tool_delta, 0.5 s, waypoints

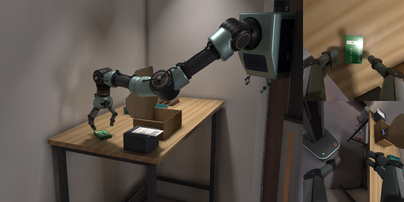R 530 348 1742, -56 70 -44, -83 -51 23, 65, tips 0 -41 145, 12 40 146, -12 40 146. L -230 476 1513, -8 98 15, 87 0 49, 71, tips 0 44 146, 12 -44 147, -12 -44 147. Base. Camera 537, 0 24 97, 100 1 0

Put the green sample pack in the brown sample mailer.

R499500500500500500501t500500500i500500500m500500500 L505501543500500500484t500492500i500509500m500509500 B500500500
